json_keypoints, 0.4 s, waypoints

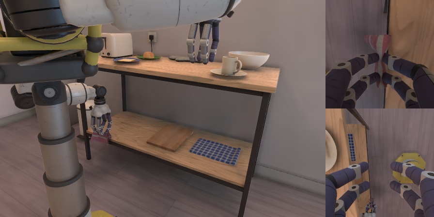R 631 -54 1020, 0 -1 -100, -85 -53 0, 56, tips 30 -41 235, 29 41 234, -29 41 235, -29 -41 234. L 311 707 360, -1 -1 -100, 85 53 -2, 1, tips 30 14 235, 29 -13 235, -29 -11 235, -29 16 235. Camera 6 -818 1140, 45 82 -36, 88 -48 3
{"right": {"points": [631.1, -53.2, 1139.9, 663.3, -34.1, 1019.7, 598.7, -74.1, 1020.1], "thumb": [29.7, -40.7, 234.6], "index": [29.5, 40.8, 234.3], "middle": [-29.5, 40.7, 234.7], "ring": [-29.5, -40.6, 234.4]}, "left": {"points": [312.8, 707.6, 480.2, 320.2, 712.6, 360.0, 302.0, 701.2, 360.3], "thumb": [29.9, 13.7, 234.7], "index": [29.5, -13.4, 234.9], "middle": [-29.5, -11.1, 234.7], "ring": [-29.5, 16.5, 234.7]}}

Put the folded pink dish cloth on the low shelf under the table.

{"right": {"points": [630.9, -53.6, 1139.8, 663.1, -34.2, 1019.7, 598.5, -74.2, 1020.0], "thumb": [29.7, -41.6, 234.4], "index": [29.5, 41.3, 234.8], "middle": [-29.5, 40.9, 234.9], "ring": [-29.5, -41.0, 234.4]}, "left": {"points": [410.5, 765.9, 479.9, 419.2, 770.8, 359.9, 402.3, 760.2, 359.9], "thumb": [29.7, -11.3, 222.3], "index": [29.5, 22.8, 216.3], "middle": [-29.5, 23.1, 216.4], "ring": [-29.5, -18.6, 217.3]}}
